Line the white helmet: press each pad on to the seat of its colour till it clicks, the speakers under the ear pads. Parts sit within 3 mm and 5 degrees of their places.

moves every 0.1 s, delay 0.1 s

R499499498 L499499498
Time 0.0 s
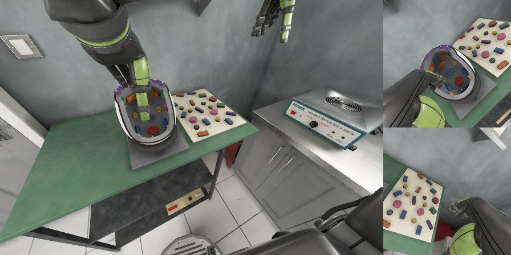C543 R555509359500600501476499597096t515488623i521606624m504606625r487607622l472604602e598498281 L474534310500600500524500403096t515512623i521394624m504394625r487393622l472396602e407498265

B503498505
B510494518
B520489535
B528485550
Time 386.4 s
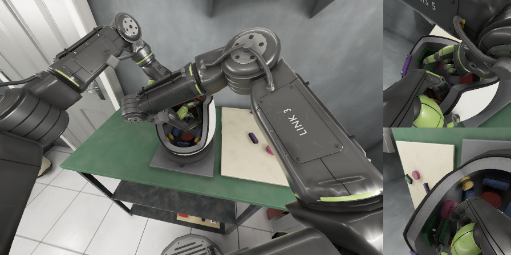C543 R507566348575490566527595484021t515522624i515571625m506545563r490543556l478541551e527516313 L473561357487597523405482525027t517477624i526435625m509436625r490457556l478458551e425534295

R501498497504501500500t502525493i503475493
R501498497505501500500
R501498497505500500500
R501498497t502523494i504476493
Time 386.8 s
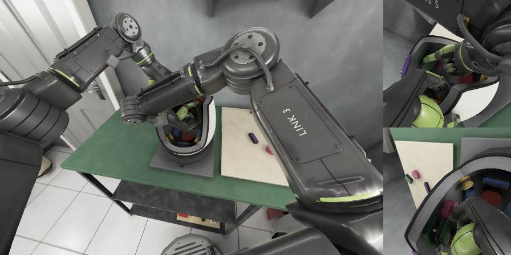C543 R507565347575486564527596488020t515522624i514571625m506545563r490543556l478541551e527516312 L473561357487597523405482526027t518477624i527435625m509436625r490457556l478458551e425534295

R503498498501500500500t502521495i504479494
R504499499t501518495i503481495
R504499499t501517496i503482496
R504498498t501518496
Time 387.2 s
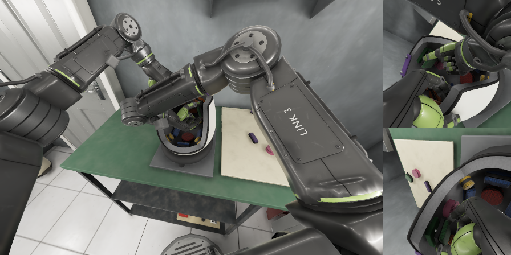C543 R507565346575484564527596491021t515522624i515571625m506545563r490543556l478541551e527516312 L473561357487597523405481526027t518477624i527434625m509436625r490457556l478458551e425534295

R505498498t502521495i503479494
R506498499i503478494
R506498499
Ri502479494
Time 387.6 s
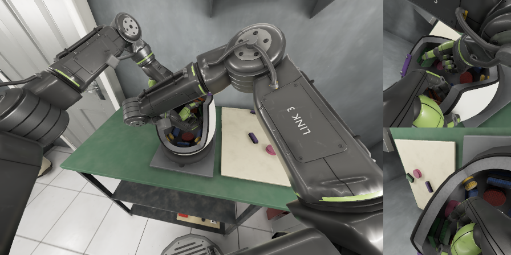C543 R509564346575485564527596491021t514522624i515571626m506545563r490543556l478541551e529515312 L473561357487597523405482526027t518477624i527434625m509436625r490457556l478458551e425534295

R504498499
hold
hold
R503497499t504526492i505474492
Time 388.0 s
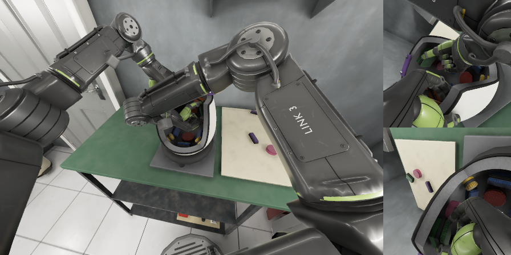C543 R509564346575485564527596491021t514522624i514571625m506545563r490543556l478541551e529515312 L473561357488597523405482526027t518477624i527434625m509436625r490457556l478458551e426534295

R504496499t506542482i508459481m500500501r500499501l500500501
R505495499t508552472i510450470r500500501 L500501500
R506494498t509552472i510449470 L497501501501500501500
R507493498t509552471i511447468m500500499r500501499l501500500 L495501501
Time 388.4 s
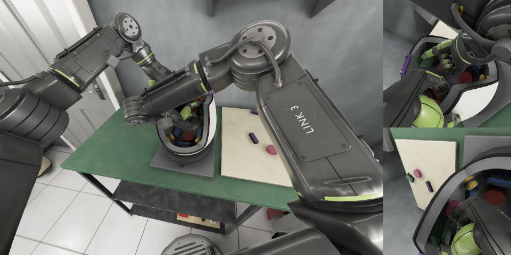C543 R509563345575485564527596491018t513525623i514573625m506545564r490543557l478542552e530514312 L473561357488597523405482526027t518476624i527434625m509436625r490457556l478458551e426534295

R509494497t510548474i512444468 L493500501
R511495497t511544476i513441467e504492497 L491500502
R511496497e503491496 L490500502t507450471i493532486m495527486
R510497497t511545474i512441471l500500499e503495498 Li493534485m495529485
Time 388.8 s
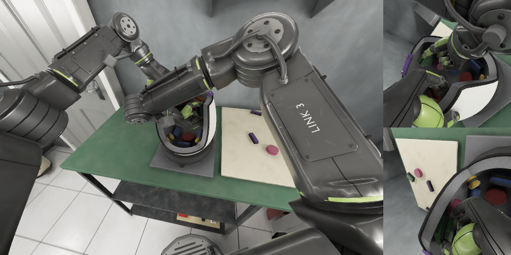C543 R510562345575485565526596492015t510531622i513579623m506545563r490543556l478542551e531512311 L472560357489597523405483527026t519473624i527431626m510432626r490457556l478458551e425534294

Lt504452471i493531487
hold
hold
R504499499500501499500t510534484i509451483 L498503500
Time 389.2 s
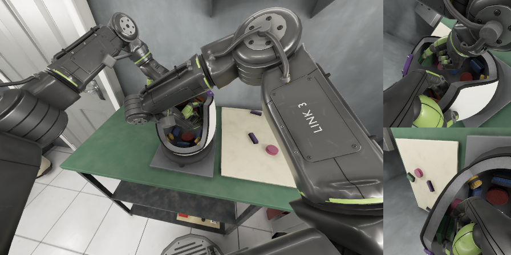C543 R511562344575485565526596492015t508532621i513580623m506545563r490543556l478542550e530511310 L472560357490597523405484527026t517472623i528430626m507431626r490457556l478458551e425534294

R501500499500500500500t503513496i502482498 L504504498
R501502499t500499500i500501500 L505504498
R503503499t499498500i500504500 Li492528489m497527486
R504505499t499498499i500505499
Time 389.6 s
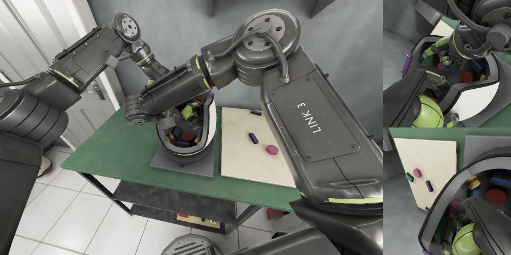C543 R510563345575485565525596492019t508528622i513580624m506545563r490543556l478542550e530511311 L473561357488597523405482525026t517475624i528433625m507434625r490457556l478458551e425535295

R502506499i500504500
R495506500i500499500e496511505
R488505499499499502500t500505499i500495500e495513506 Li493526490m495525487
R485503493498497509500t499507499i500493500e498501500
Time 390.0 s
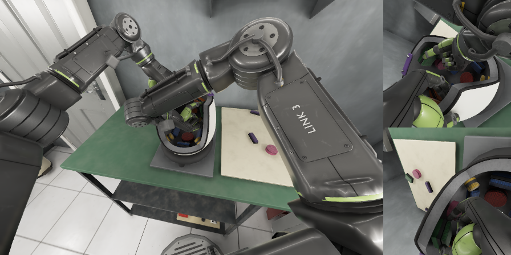C543 R509565345575486565525596492027t509522623i513583624m506545563r490543556l478542550e530513312 L473561358488597523405482525026t517475624i527433625m510434625r490457556l478458551e425535295

R486501484497495515500t501495500i501502500m500499503r500499502l500499501e504486493
R493497474494495518500t504486502i501504501m500499506r500496504l500499503e516482494 Lt507448469i494526490
R501495467491497519500t505485502m500500507r500499505l501498506e528486499
R510497465487498519500t505491501i501502501m500500506r500499503l501499504e537490502
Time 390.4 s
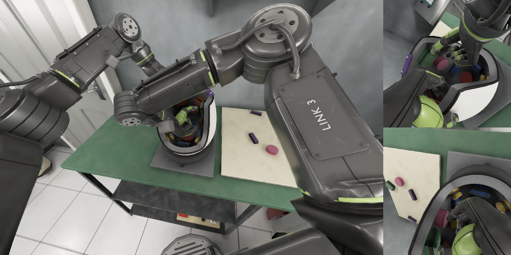C543 R504566337571507570504599486031t510517623i514583624m506544567r490541559l478541552e533510311 L473561357488597523405482526026t515475624i525433625m506434625r490457556l478458551e426535295

R518499465485498518500t504496501m500500506r500501504e544492502
R528501471485499516500r500501503l500500502e550490497
R537505478486500514500r500501503e557495496
R544509487489504513500r500500502e564506498
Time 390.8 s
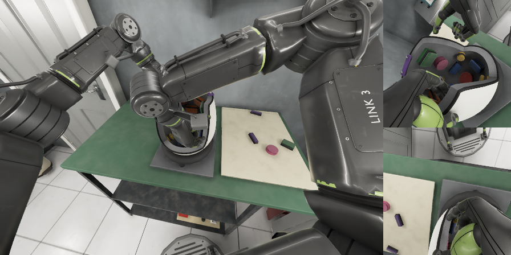C543 R513567323563539567480592466038t515510624i515584625m506544574r490542563l478540557e552505310 L473561357488597523405482526027t515475624i524433625m506434625r490457556l478458551e426535295

R546513496493509513500l500500502e565516497
R543514502498513512500r500499501e558518494
R538514506502517511500r500499501e548517491
R534514509505521509500l501500501e541521492
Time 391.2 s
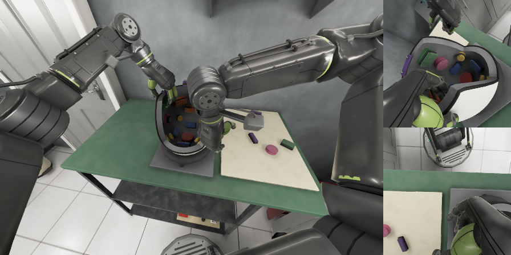C543 R531574321563555555458583464038t515510625i515584625m506544574r490541565l478539559e579510308 L472561357488597522405482526027t515475624i524433625m506434625r490457556l478458551e425535295

R531514511507524508500r500499501e534523493
R531514514509527508500e532520490
R531514515510529507500e530516488
R531515514512530506500 Lt507449470
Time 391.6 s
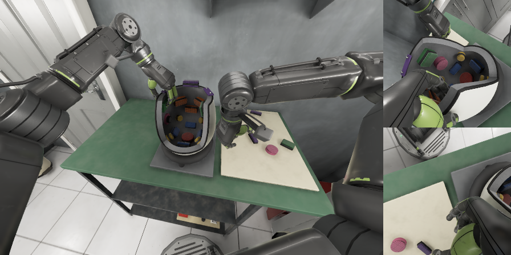C543 R545580326572559535439579494038t515510625i515584625m506544574r490540566l479539559e596518304 L472561357488597523405482526027t515475624i524433625m506434625r490457556l478458551e425535295

R531516514513530506500
R531516515514530505500
R531515515515530504500
R531515514517529503500
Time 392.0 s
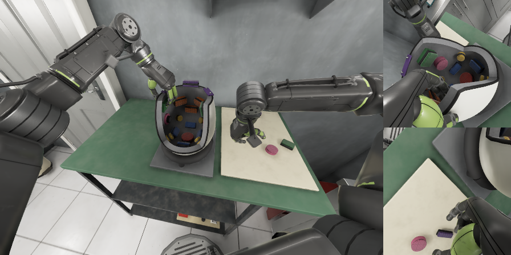C543 R559588332578562511439570539038t515510625i515584625m506544574r490540566l479539559e606526298 L472561357488597523405482526027t515475624i524433625m506434625r490457556l478458551e425535295

R530515512518528502500
R531515511518528502500
R532515512520527502500
R532515511522525502500e515523487 Lt507448469i497525490
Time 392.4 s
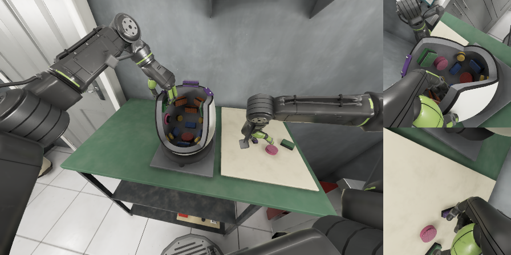C543 R573595337576565494463551578038t515510625i515584625m506544574r490540566l479539559e613534293 L472561357488597523405482526027t515475624i524433625m506434625r490457556l478458551e425535295

R532515509523524501500
R531514507523521501500 Lt507449470
R527512505522517501500e511519486
R522511502520513500500 Li495524491
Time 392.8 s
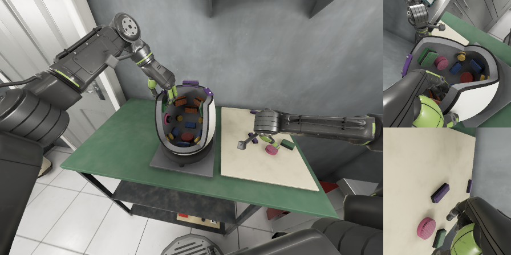C543 R586602341571570491493520598038t515510625i515584625m506544574r490540566l479539559e619543287 L472561358488597523405482525027t516475624i526433625m507434625r490457556l478458551e425535295

R518511501517509499500
R510512500510505499500 L502503500
R503512499e501507501
R500508500501500500500
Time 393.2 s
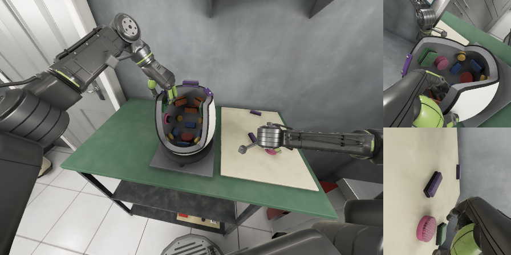C543 R593607342571571497505500600038t515510625i515584625m506544574r490540566l479539559e622549283 L472561358488597523405482525027t516475624i526433625m506434625r490457556l478458551e425535295

hold
hold
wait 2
R499499499
R498499499
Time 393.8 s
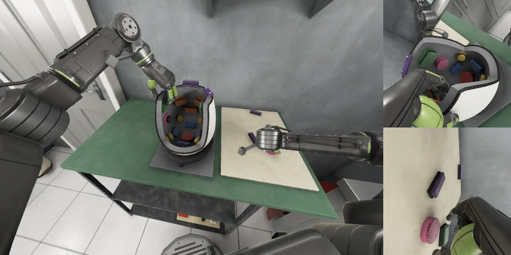C543 R593609342571571497505499600038t515510625i515584625m506544574r490540566l479539559e622550283 L472561358488597523405482526027t516475624i526433625m506434625r490457556l478458551e425535295

R498499499
hold
hold
R500505500 Lt506448470i495523492m498524488
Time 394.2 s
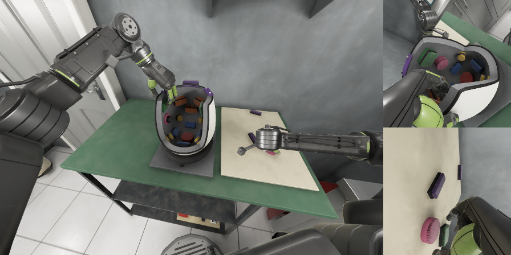C543 R592608342571571497505499600038t515510625i515584625m506544574r490540566l479539559e622550284 L472561358488597523405482526027t516475624i526433625m506434625r490457556l478458551e425535295

R500511500
R500512500
R500510499i500498501 Lt505448470m494525487
R500508498t500507499i500491500m500500499r500500499l500500499
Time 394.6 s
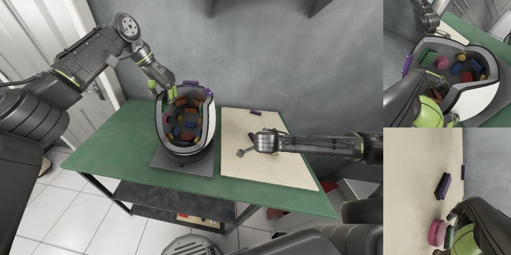C543 R592613342571571497505499600038t515510625i515584625m506544574r490540566l479539559e621551285 L472560358488597523405482525027t517475624i526433625m511435625r490457556l478458551e425534295

R500505499t500504500i500495500m500500501r500501500l500499500
R500502500t500504500i500495500r500500501 Lt506447469m498525488
Rt500500501m500500501r500500501l500500501
R500500499t502522496i503477495m500500498r500500499l500501499
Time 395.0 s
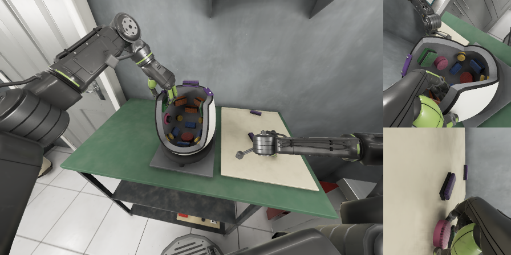C543 R592615342571571497505499600031t515514624i515578625m506544575r490540566l479539559e620551286 L472561358488597523405482526026t515475624i525433625m503434625r490457556l478458551e425535295

Rt504543486i506458484m500500497r500500497l501500497 Lt507448469m504522489
Rt506554475i508450474m500500497l501500497
Rt505547480i507455479m500500497r500500497l501501497
Rt504542485i507458483m500500497r500500497l501500497 Lt506447468m500524488
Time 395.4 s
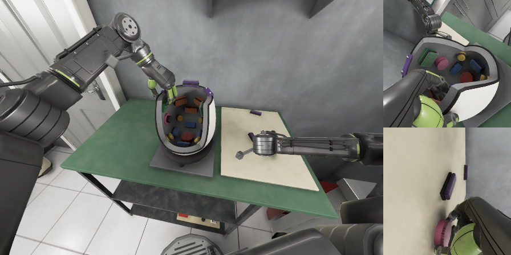C543 R592615342571571497505499600025t515520624i515576625m506544571r490540564l479539557e620551286 L472560358488597523405482526027t516475624i526433625m506434625r490457556l478458551e425534295

R499498499t502530491i505461488m500500497r500500497l500500498
R499495499t501523494i505467492m500500497r500500497l500500498 Lt505448469i495523492m496525487
R499493499t501515497i499475495m500500497r500500497l500500498
R498492498t506514497i490480495m500500497l500501498
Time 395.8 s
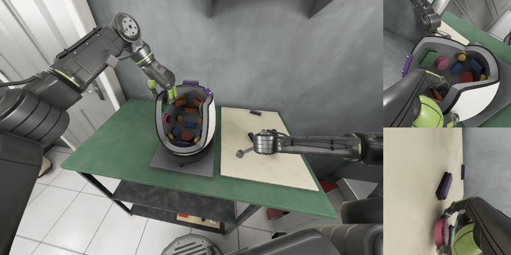C543 R592614342571571498505498600025t511520624i524575626m506544568r490540560l479540554e620551286 L472560358487597523405482525027t516475624i526433625m510434625r490457556l478458551e425534295

R500485500t508512498i497485497m500500497r500501497l500501498
R500489500t504509499i499490499m500500497
R500496499m500501498l500501499
Rt499515498i501485498r499502499l500501499
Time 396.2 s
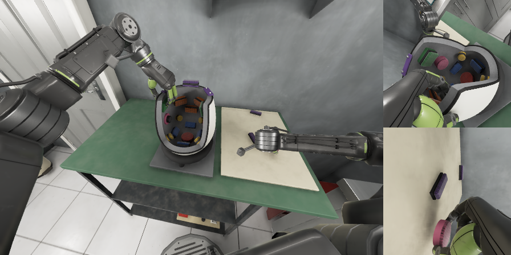C543 R592610342571571497505499600028t518516624i514575625m506544564r490541557l479541552e621550284 L472560358488597523405482525027t516475624i526433625m508434625r490457556l478458551e425535295

Rt499517497i502483496m500501499
R500498499t499514498i502486497
R497491498499501502500t499511499i502488498
R492485497498503504500i502490499
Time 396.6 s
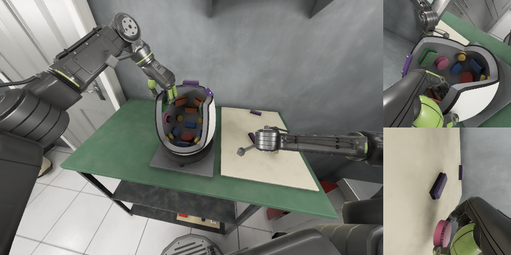C543 R592609342570571497505499600028t516517624i514575625m506545563r490542556l478542551e621550284 L472560358488597523405482525027t516475624i526433625m508434625r490457556l478458551e425535295

R481484492494507509500t500513498i502488498
R468486486491511515500t500514498i502486498
R458486481489513518500t500513498i501487498e487487520
R453485477488513519500e484485521
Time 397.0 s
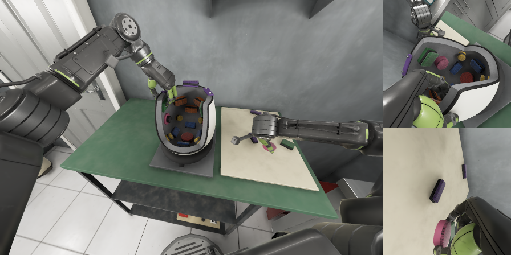C543 R581604337556581482516511598028t516517624i515575626m506545563r490542556l478542551e619548288 L472560358488597523405482525027t516475624i526433625m508434625r490457556l478458551e425535295

R451483475489512518500t500512498e483484520 Li496522492
R452482475490511516500t500511499i502489498e483487519
R453482476491510515500t500510499
R453481476491509514500t500509499i502490498 Lt506448469i495521493
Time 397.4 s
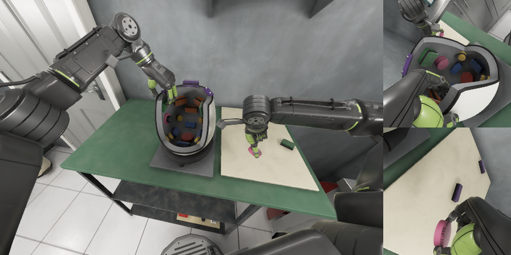C543 R559597326529588461526531591028t515516625i515575626m506545563r490542556l478542551e613541296 L472560358488597523405482525027t516475624i527433625m508434625r490457556l478458551e425534295

R452480476493508513500t500511498i501489498
R451480476494507513500t500515497i501486497
R450479477495506513500t501519496i502482496e478484516 Lt507447468
R450479479497506513500t501522496i502479495
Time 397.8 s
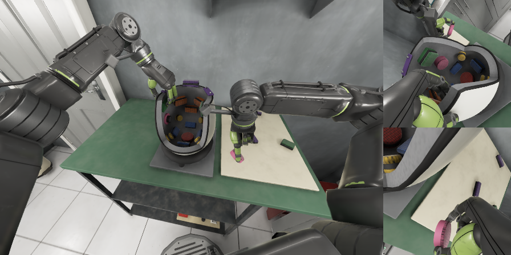C543 R537588315507587451528546585028t515517624i515575625m506545563r490542556l478542551e604537304 L472560358488597523405482525026t516475624i527433625m508434625r490457556l478458551e425534295

R450480483501504513500
R452482487503502513500
R457485493505501512500t502520496i503480495
R462488499508500511500t502518497i503482496
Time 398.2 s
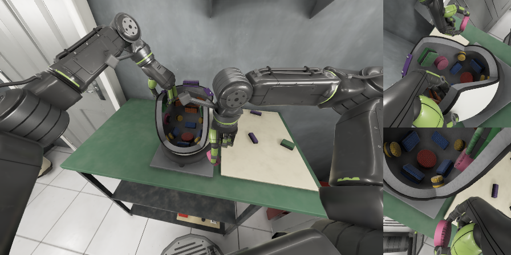C543 R515580308489588453523548585027t515517624i514574625m506545563r490542556l478542551e593530310 L472561358488597523405482526026t516475624i527433625m508434625r490457556l478458551e425535295

R465490508512500510500t501516498i502483497
R465493516516501510500i502484497e478489506
R467495522519502509500t501517497e479490506
R471498526521502508500t501516497
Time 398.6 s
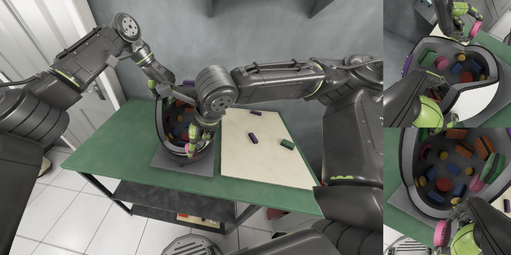C543 R498577314475593472517533593028t515517625i515575625m506545563r490542556l478542551e584526314 L472560358488597523405482526026t516475624i527433625m508434625r490457556l478458551e425534295

R476500529522502507500t500515497i501485497
R480502532523501507500
R482504536526501507500t501516498
R484505538528501507500t501517497i502483496 Lt508447467
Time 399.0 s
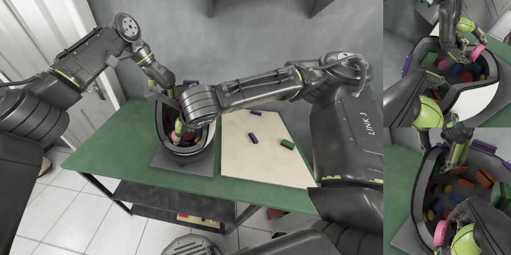C543 R487577329465594504517502599028t514517624i515575625m506545563r490542556l478542551e576525317 L472561358488597523405482526026t516475624i527433625m508434625r490457556l478458551e425535295

R488506537529500507500e490514508
R494507534528499507500i502483497e494516506
R499508528525498508500i502484497e500520505
R503509524522498508500e502523504
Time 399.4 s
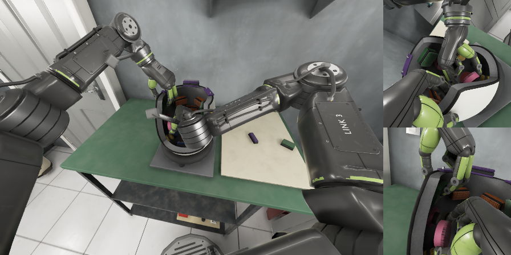C543 R482579345455580539517465592028t514517624i515574625m506545563r490542556l478542551e571531320 L472560357488597523405482526026t516475624i527433625m508434625r490457556l478458551e425534295

R506509518518498506500e505521503
R506507513514498505500e507517502
R503504509510498504500t502516498
R499502506506498502500
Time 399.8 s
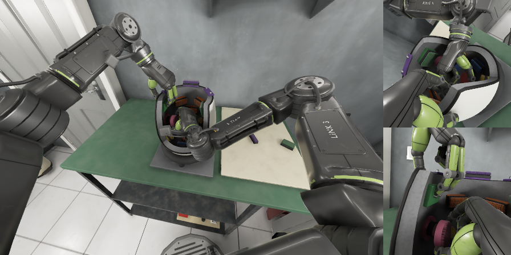C543 R483582354447564556519445581028t514517624i515575625m506545563r490542556l478542551e573539322 L472561357488597523405482526026t516475624i527433625m508434625r490457556l478458551e425535295

hold
hold
Rt501514497i502485497
Ri502486498
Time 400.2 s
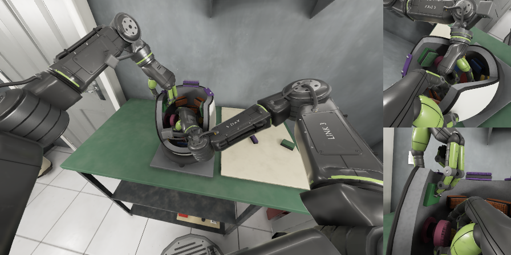C543 R482582355446562557518442579028t515517625i515575625m506545563r490542556l478542551e573541322 L472561357488597523405482526026t516475624i527433625m508434625r490457556l478458551e425535295

Rt500513498
Rt501516498i502484497
Rt501518497i502481496
Rt501518497i501482496
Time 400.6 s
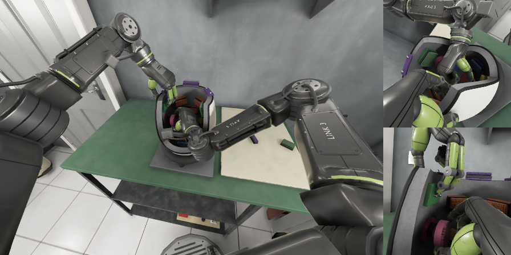C543 R482582355446562557518442580028t515517624i516575626m506545563r490542556l478542551e573541322 L472561357488597523405482526026t516475624i527433625m508434625r490457556l478458551e425535295

R501499500t501516497i501484496
Rt501515498i501485497
Rt501513498i502487497
Rt501514498i502486497
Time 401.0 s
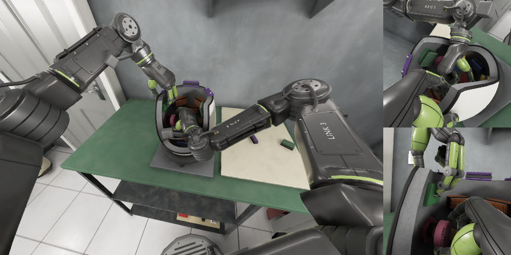C543 R482582355446562557518442580028t515517624i515574625m506545563r490542556l478542551e573541322 L472561357488597523405482526026t516475624i527433625m508434625r490457556l478458551e425535295

R500499499500501501500t501515498i502485497
R497499499500503502500t501519497i502482496
R495499500500503502500t501521496i502479495
R496499501
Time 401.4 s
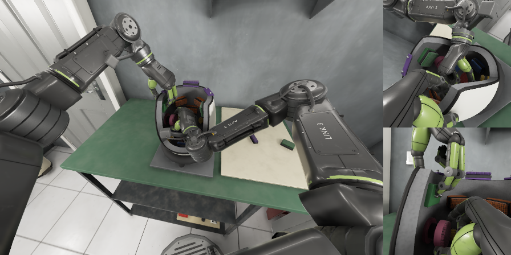C543 R481582355446561558521443579028t515517624i515574625m506545563r490542556l478542551e572542322 L472561357488597523405482526026t516475624i527433625m508434625r490457556l478458551e425535295

R497499501t502521496i502480495
R496499501t502520496i502481496
R495499501
R496499501t501518497i502482496
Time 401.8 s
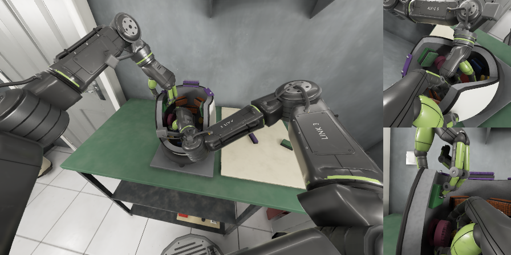C543 R479582356446560559522443579028t515517624i515574625m506545563r490542556l478542551e569542323 L472561357488597523405482526026t516475624i527433625m508434625r490457556l478458551e425535295

R497500500
R497500500t501517497i502483496 Lt509447467m497526487
R498499500t501516497i502483497
Ri502484497
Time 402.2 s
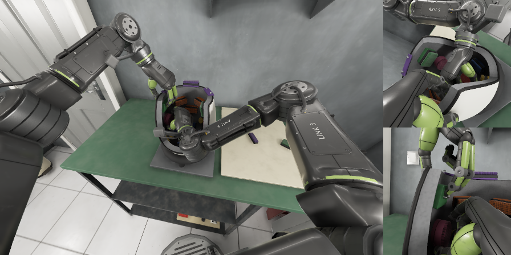C543 R477582356446560559522443579028t514517624i514575625m506545563r490542556l478542551e568543323 L472561357488597523405482526026t516475624i527433625m506434625r490457556l478458551e425535295

Li495522492m500524489
hold
Lm503521490
Rt501508499i502492499 Lt508447468i495523492m507519492
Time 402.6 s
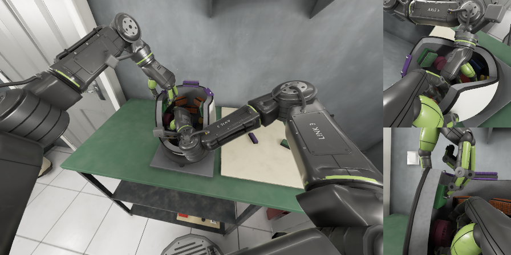C543 R477582356446560559522443579028t514517624i514575625m506545563r490542556l478542551e567543324 L472561357488597523405482526026t516475624i526433625m498435625r490457556l478458551e425535295

R500499500t501500500i500499500
Rt500498500i500502500 Lt508447467i495523492m504522490
Rt500496500i500504500
Rt500494500i500508500m500499503r500499502l500499501 Lm502523489
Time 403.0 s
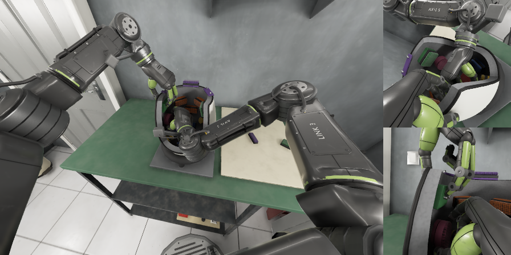C543 R477582356446560559522443579031t514515624i514576625m506545563r490542556l478542551e567543323 L472560358488597523405482526026t517475624i527433626m503434626r490457556l478458551e425534295

Rm500499507r500499504l501497503
Rt501497500m500498507l501498505
Rt501499500i501501500m500499507r500499507l500499503
R503499498t501500500m500500505r500499505l500500502e499497499
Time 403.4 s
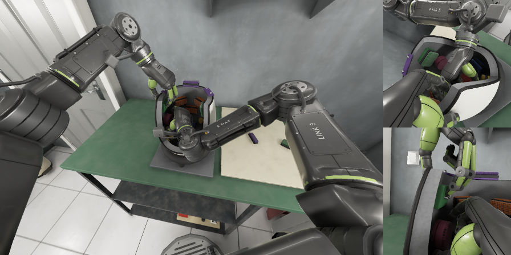C543 R477582356446560559522443579038t514510624i514584625m506543569r490541560l479539555e567543323 L472560357488597523405482526026t517475624i528433626m503434626r490457556l478458551e425534295

R507499497r500499505l500500502
R511500495r500500502 Lt505447467
R512500494m500500501l501500502
R508501494l501500502
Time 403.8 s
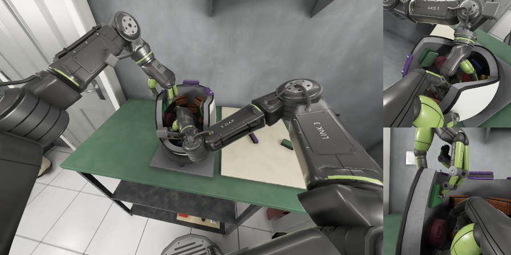C543 R480582355446560559522443579038t515510624i515583625m506543573r490540566l478539557e570541323 L472560357488597523405482526026t517475624i528433626m503434626r490457556l478458551e425534295

hold
R501500499l500500502
Rt500506500i500494500
R501499499t500512500i500488500
Ri500488500
